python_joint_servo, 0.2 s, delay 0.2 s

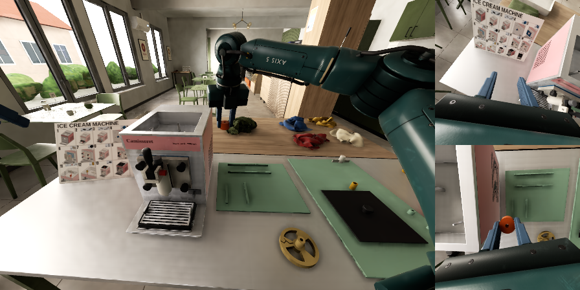R joints 120 26 -100 76 -76 91 51, 556 -135 353, 25 -1 -97, -4 -100 1, 29. L joints 139 69 -109 100 -89 79 30, 512 380 414, 64 0 -77, 0 -100 0, 45. Torso joints 379. Base. Camera 118 -18 532, 85 -18 -50, -20 -98 0
right.servo_j([2.097, 0.447, -1.752, 1.322, -1.326, 1.587, 0.889])
right.gripper.move(0.029)
left.servo_j([2.428, 1.203, -1.907, 1.745, -1.546, 1.377, 0.527])
left.gripper.move(0.045)
torso.move(0.379)
base.move(0.000, 0.000, 0.000)

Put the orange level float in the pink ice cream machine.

right.servo_j([2.086, 0.107, -1.703, 0.948, -1.302, 1.637, 0.841])
right.gripper.move(0.000)
